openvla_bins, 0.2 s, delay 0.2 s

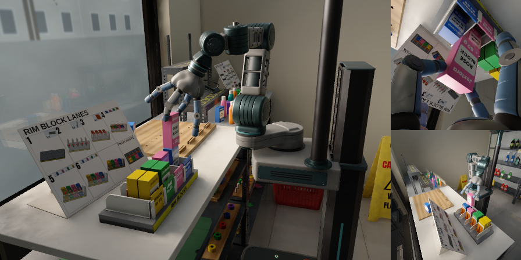R -77 -47 997, -49 82 31, -36 14 -92, 53, tips 0 -35 157, 97 0 156, 0 37 157, -98 0 155. Base. Camera 1395, -4 -95 -31

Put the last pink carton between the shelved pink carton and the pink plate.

130 144 128 128 128 128 60 128 128 128 128 128 128 128 128 128 128 128 128 128 128 128
